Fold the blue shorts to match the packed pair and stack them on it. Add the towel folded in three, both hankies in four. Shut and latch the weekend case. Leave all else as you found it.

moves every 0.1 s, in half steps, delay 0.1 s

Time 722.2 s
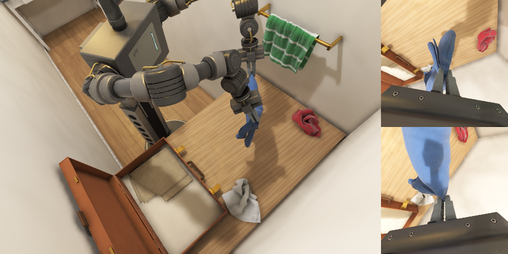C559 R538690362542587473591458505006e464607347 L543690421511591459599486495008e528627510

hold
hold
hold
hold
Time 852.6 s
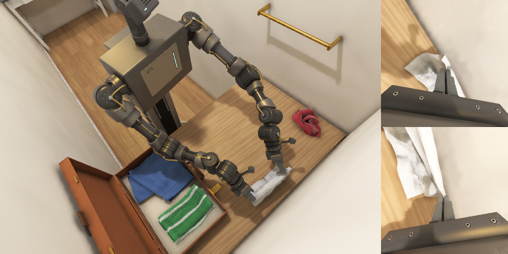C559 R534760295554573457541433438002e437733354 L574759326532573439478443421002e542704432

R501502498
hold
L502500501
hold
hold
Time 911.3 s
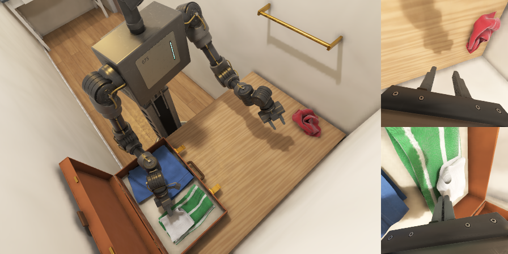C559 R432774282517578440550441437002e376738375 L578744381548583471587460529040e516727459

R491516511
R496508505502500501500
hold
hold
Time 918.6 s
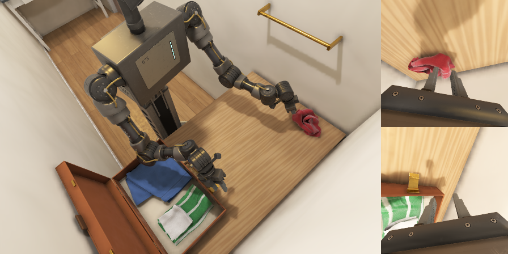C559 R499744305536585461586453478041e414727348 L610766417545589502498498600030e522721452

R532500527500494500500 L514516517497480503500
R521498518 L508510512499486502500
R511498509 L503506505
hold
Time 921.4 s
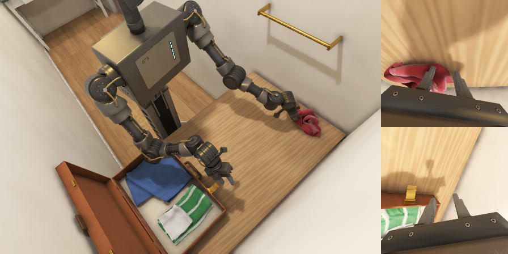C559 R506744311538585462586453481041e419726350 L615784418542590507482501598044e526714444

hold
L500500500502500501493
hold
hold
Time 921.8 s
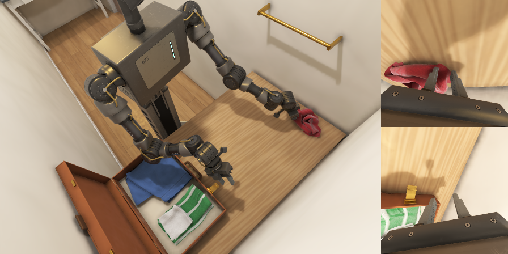C559 R506744311538585462586453481041e419726350 L615784418542591507482501598029e526714443

hold
L499500502500500500493
hold
L500502500
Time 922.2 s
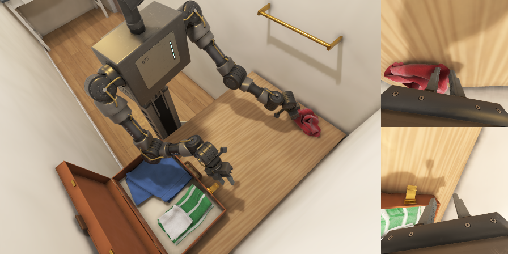C559 R506744311538585462586453481041e419726350 L615784418542591508481500598022e527714443

hold
L500500500500500500492
hold
hold
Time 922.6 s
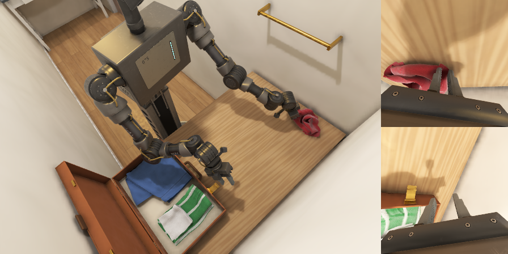C559 R506744311538585462586453481041e419726350 L615784418542591508481500598015e527714443

L500500500
L500500500500502500494
hold
hold
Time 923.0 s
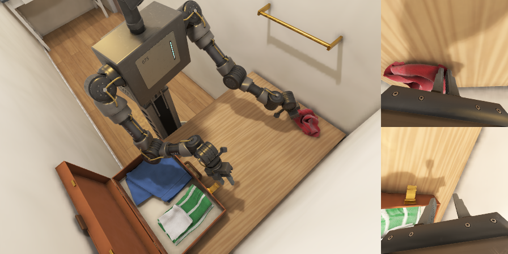C559 R506744311538585462586453481041e419726350 L615784418542591507482500598007e527714443

L500500500
L500500500500498500495
hold
L500500500
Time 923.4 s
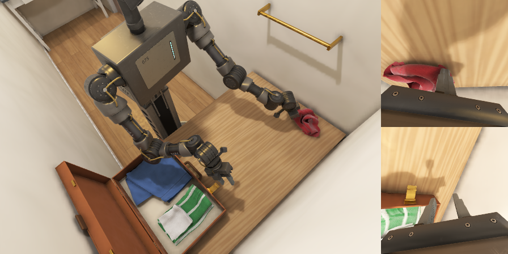C559 R506744311538585462586453481041e419726350 L615784418542591508482500598000e527714443

hold
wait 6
L497492500
L493486499500500500520
L491482498
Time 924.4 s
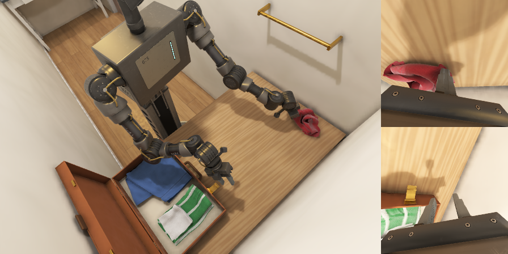C559 R506744311538585462586453481041e419726350 L615783418542591508482500598000e527714443

L491482498500500500540
L494486498500500500539
L494494500500500500500
L499498502
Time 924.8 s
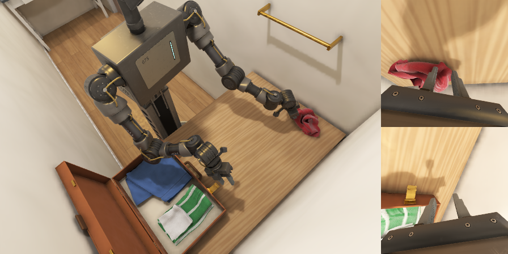C559 R506744311538585462586453481041e419726350 L614780417542591508482500598034e525716444

hold
hold
hold
L506504502
L513510506
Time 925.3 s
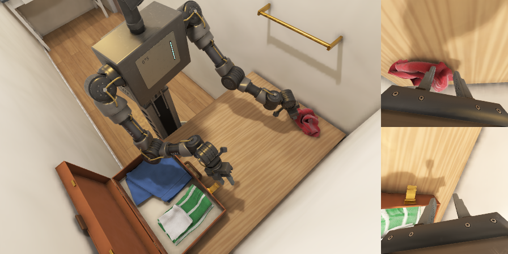C559 R506744311538585462586453481041e419726350 L613780418542591508482500598044e524716444

L519512508
L518512507
L512506502
hold
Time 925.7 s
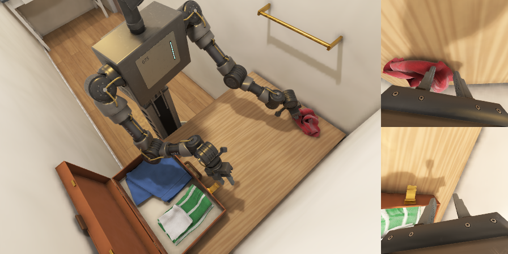C559 R506744311538585462586453481041e419726350 L617783419542591508482500598044e527714444

hold
hold
hold
L502504501
L504510501
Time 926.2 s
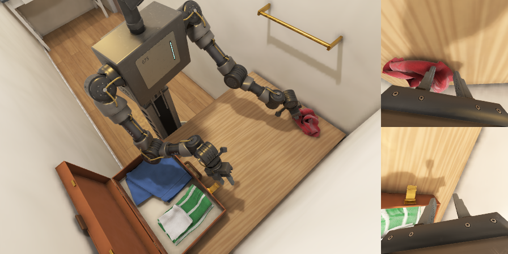C559 R506744311538585462586453481041e419726350 L617783419542591508482500598044e528713444

L506510502
L504508501
hold
L502504501
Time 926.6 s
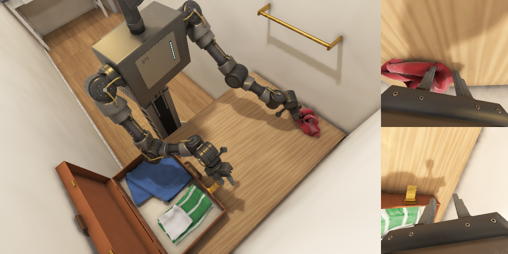C559 R506744311538585462586453481041e419726350 L618784419542591508482500598044e529712444

L502504501
L502504501
hold
L500502500
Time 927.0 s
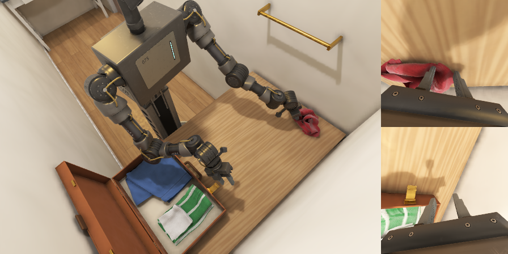C559 R506744311538585462586453481041e419726350 L618785419542591508482500598044e530712443

L500502500500500500494
L502504501
L502504501
L502504501
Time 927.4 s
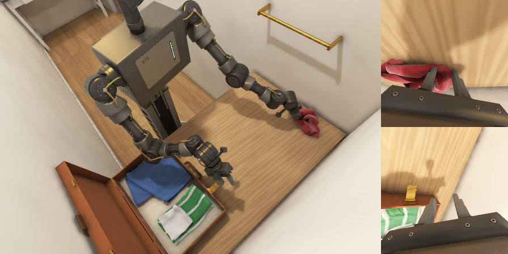C559 R506744311538585462586453481041e419726350 L618785419542591507482500598038e530711443

L502504501500500500494
hold
hold
hold
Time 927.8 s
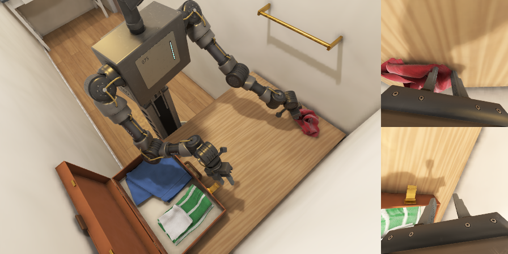C559 R506744311538585462586453481041e419726350 L619785419542591507482501598032e530711443

L502506501
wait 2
L499504502
hold
L499506502500500500497
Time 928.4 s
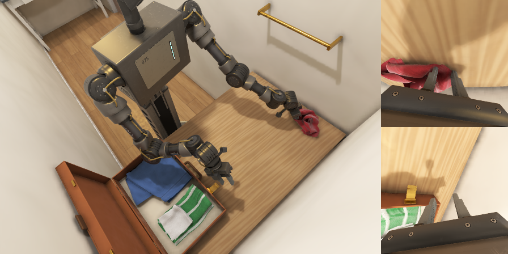C559 R506744311538585462586453481041e419726350 L619786419542590507482501598032e530711443

L499506502500500500490
L499506502502500501490
L500506503502500501509
hold
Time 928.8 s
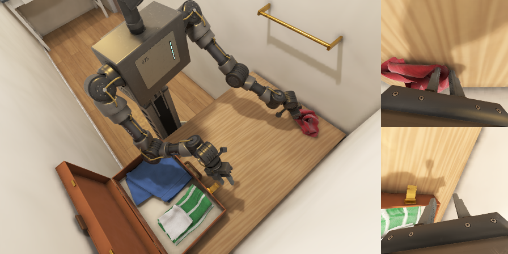C559 R506744311538585462586453481041e419726350 L619786419542590507482501598022e530711443

hold
hold
L500506500502500501493
hold
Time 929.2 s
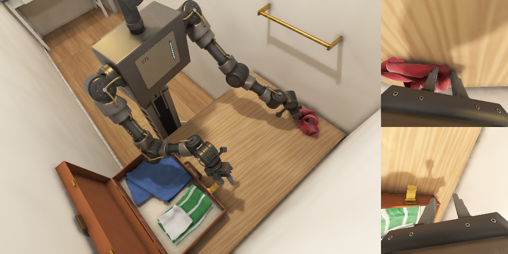C559 R506744311538585462586453481041e419726350 L619786419542590507482501598031e530711444

hold
L499506502
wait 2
L499506502500500500494
hold
